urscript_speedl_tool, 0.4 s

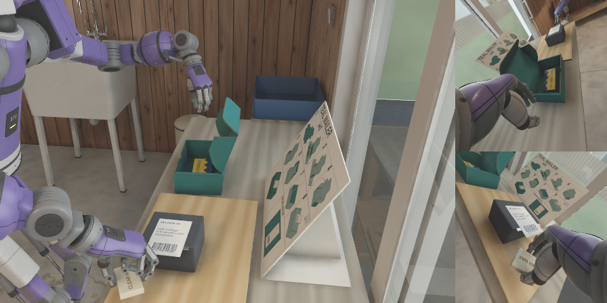R -186 576 567, 3 100 1, 92 -3 38, 40, tips 15 15 124, 24 69 126, 6 70 125, -10 43 56. L -95 489 1248, 0 100 0, -52 0 85, 29, tips 15 -25 124, 24 -69 125, 6 -69 125, -10 -40 66. Base. Camera 646, 0 47 88, 100 -1 0

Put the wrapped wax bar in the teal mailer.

speedl(in_tool([0.000, 0.001, -0.023, 0.00, 0.00, 0.00]), a=5) # right
rq_move(189) # right
set_thumb([0.000, 0.000, 0.000]) # right
set_index([0.000, 0.000, 0.000]) # right
set_middle([0.000, 0.000, 0.000]) # right
set_ring([0.000, 0.000, 0.000]) # right
speedl(in_tool([0.000, 0.000, 0.000, 0.00, 0.00, 0.00]), a=5) # left
rq_move(178) # left
set_thumb([0.000, 0.000, 0.000]) # left
set_index([0.000, 0.000, 0.000]) # left
set_middle([0.000, 0.000, 0.000]) # left
set_ring([0.000, 0.000, 0.000]) # left
set_base([0.000, 0.000, 0.000])
